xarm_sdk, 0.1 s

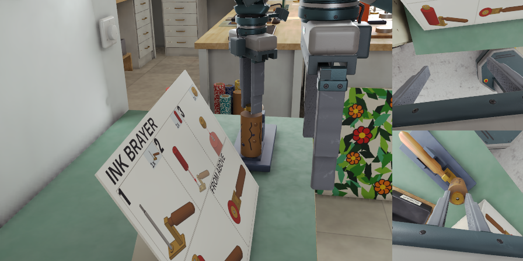R 564 59 151, -1 0 -100, -55 83 0, 33. L 463 469 242, 0 0 -100, 0 -100 0, 128. Base. Camera 524 951 481, 17 -90 -40, -98 -17 -4
right.set_servo_cartesian([564.4, 58.9, 150.8, 179.9, -0.4, -146.6])
right.set_gripper_position(220)
left.set_servo_cartesian([462.7, 469.4, 242.1, 179.9, 0.1, 0.0])
left.set_gripper_position(850)
base.move(0.0, 0.0, 0.0)

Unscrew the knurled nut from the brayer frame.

right.set_servo_cartesian([564.5, 58.4, 150.6, 180.0, -0.5, -183.6])
left.set_servo_cartesian([462.8, 469.2, 242.3, 180.0, 0.1, 0.0])
base.move(0.0, 0.1, 0.0)
